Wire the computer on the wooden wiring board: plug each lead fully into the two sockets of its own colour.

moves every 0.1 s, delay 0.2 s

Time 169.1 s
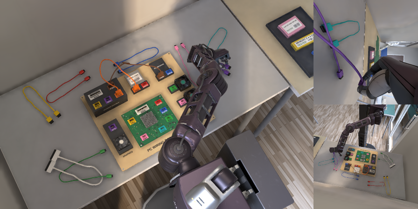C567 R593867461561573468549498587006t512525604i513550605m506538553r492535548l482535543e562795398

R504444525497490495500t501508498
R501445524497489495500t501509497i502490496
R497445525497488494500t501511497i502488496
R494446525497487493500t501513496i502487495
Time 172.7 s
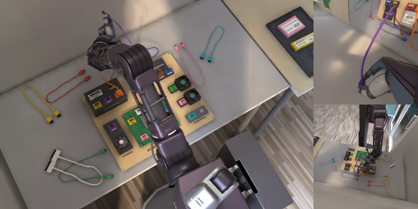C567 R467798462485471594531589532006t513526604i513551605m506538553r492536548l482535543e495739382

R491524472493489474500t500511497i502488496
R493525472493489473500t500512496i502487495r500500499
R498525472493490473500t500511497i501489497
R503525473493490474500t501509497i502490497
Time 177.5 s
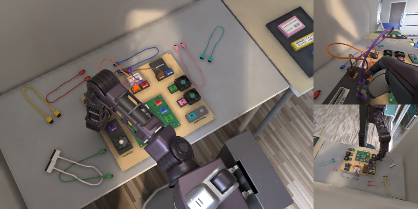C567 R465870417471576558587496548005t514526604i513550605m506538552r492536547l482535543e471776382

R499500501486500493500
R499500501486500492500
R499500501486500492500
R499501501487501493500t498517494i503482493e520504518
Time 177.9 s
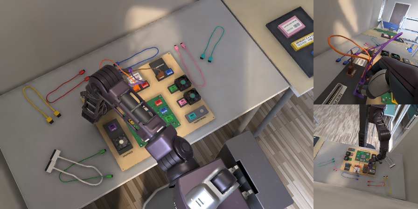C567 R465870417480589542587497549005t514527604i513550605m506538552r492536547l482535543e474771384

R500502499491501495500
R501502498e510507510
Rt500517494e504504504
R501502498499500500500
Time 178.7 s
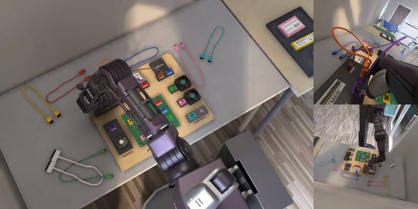C567 R465870417489596526587497549005t514527604i513550605m506538552r492536547l482535543e480771389

R500507497t503534482i507466479
R499508498
R499507498
Ri507465478m500500499
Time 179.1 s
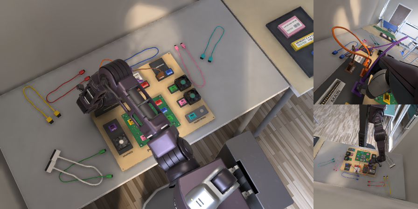C567 R465871417489596526587497549004t515528604i514550605m506538553r492536547l482535543e480772389

hold
hold
R500508498
R500510498
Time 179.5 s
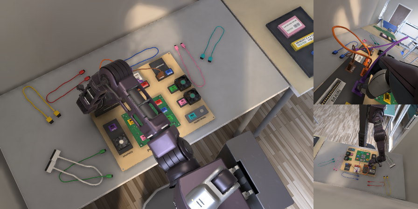C567 R465871417489596526587497549003t515529603i514551605m506538553r492536547l482535543e480772390

R499511497
R499512497
hold
hold
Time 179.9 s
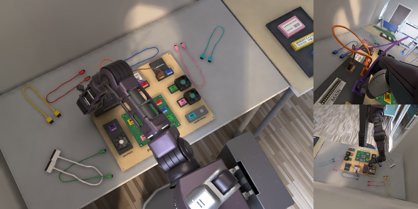C567 R465872417489596526587497549002t516531602i513553606m506538552r492536547l482535543e480774390

hold
hold
hold
hold
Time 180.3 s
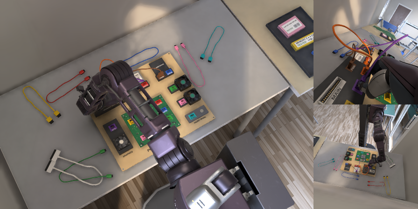C567 R465872416489596526587496549001t516532602i513554606m506538552r492536547l482535543e480774390

R500510499
R499510499
R499511499
hold
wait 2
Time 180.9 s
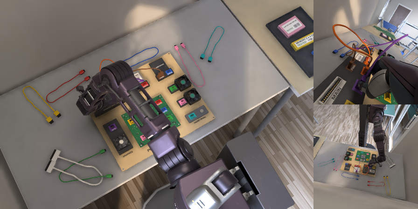C567 R464872416489596526587496549001t516532602i513554606m506538552r492536547l482535543e480774390

R499509499501500502500
R498507498503500503500
R498505498505500504500
R497504498505500504500
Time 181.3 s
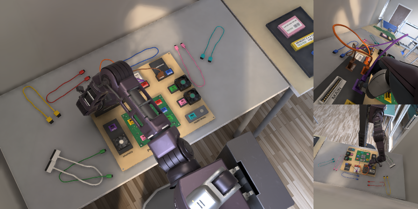C567 R464872416488595528587496549001t516533602i513555606m506538552r492536547l482535543e480774390

hold
R498504498
hold
hold
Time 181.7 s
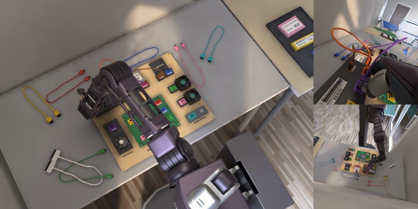C567 R464872416484593534587497549000t515534601i513556606m506538552r492536547l482535543e480774390

hold
R497502499
R497500499
R496500499
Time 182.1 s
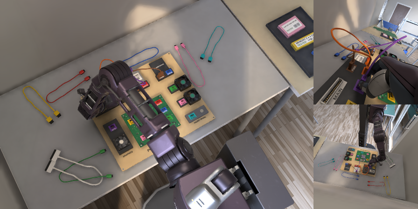C567 R464872416484593534587497549000t516534601i513556606m506538552r492536547l482535543e480774390

R495501498
hold
hold
hold
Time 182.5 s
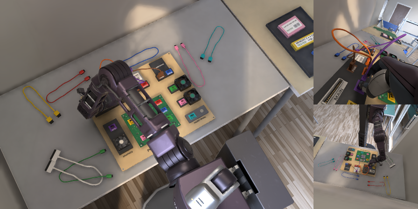C567 R464872416485593534587497549000t515534601i513557606m506538552r492536547l482535543e480774390

hold
R497501498
R497501498501500499500e497505499
R496501498503500495500e493508496
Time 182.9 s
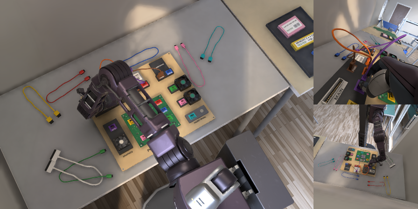C567 R464872416485593534587497549000t515535601i512557606m506538552r492536547l482535543e480774390

R496502498505500492500e490512494
R497502498505500491500e487512491
R498502498504499493500
R498502498t502526486i509458477
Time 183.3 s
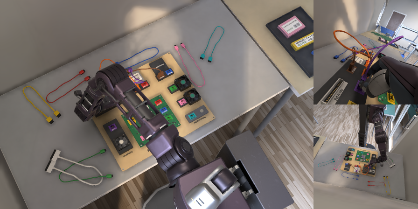C567 R463872416493592539586487548000t515535601i512557606m506538552r492536547l482535543e477776388

hold
hold
Ri509457476
R499503499501500500500e497502497
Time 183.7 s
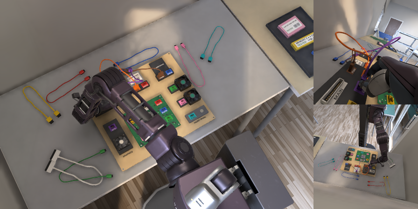C567 R463872416497591541585481549000t516535602i512557606m506538552r492536547l482535543e474778386

R499505499503500500500e491505492
R499507498504499499500e491508492
R499508499504499499500e494513496
R499508500503500499500
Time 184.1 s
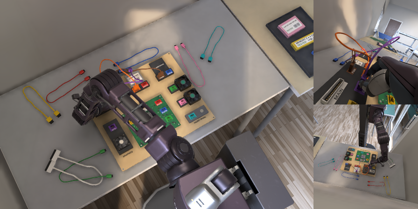C567 R463872416497590544585479548000t516536601i512557606m506538552r492536547l482535543e473779384

Rt500522487
Rt500523486
R500506501
R500506501
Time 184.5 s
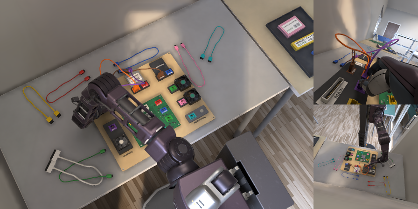C567 R463873416498588548585476547000t517538600i512559606m506538552r492536547l482535543e471781383

hold
R499505501
R499503502t500521488
R498503502e497501497
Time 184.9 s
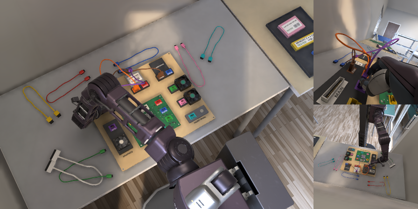C567 R463873416498588548585476548000t517539600i512560606m506538552r492536547l482535543e471782383

Re496501496
hold
hold
hold
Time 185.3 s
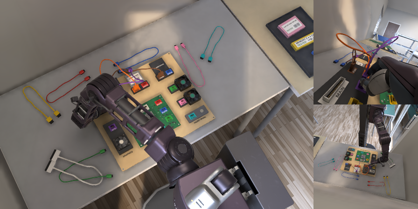C567 R462873416498588548585476547000t517540599i512560606m506538552r492536547l482535543e470781382

R500504501
R500508501e500507500
R500511501e500510500
R500511501e501509501
hold
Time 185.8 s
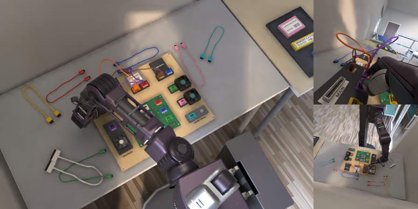C567 R462873416498588548585476548000t518541599i512561606m506538552r492536547l482535543e470782382

hold
hold
R500503501499500500500t499512494i505466489
R499497499500500500500t500503499i501491499e497494496
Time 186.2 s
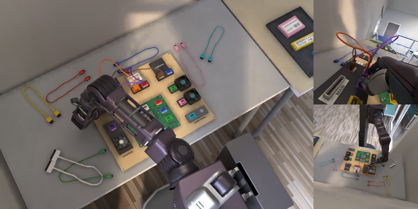C567 R462874415498587549584475548000t519542598i512562606m506538552r492536547l482535543e470783382

R499497499t500499500i500502500e496495495
R500498498501500501500t500497500i500504500
R503495498502499506500i500503500
R505491500503498512500
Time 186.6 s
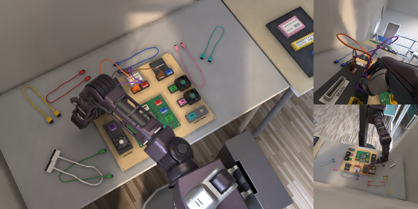C567 R462873416498587549584475548000t518540599i512564607m506538552r492536547l482535543e469781380

R506489501504497516500t500497500i500500499
R507489501504497516500i500499499
R507490500504498516500
R505491500504498514500t498494503i500497500m500499504r500500502l500500502
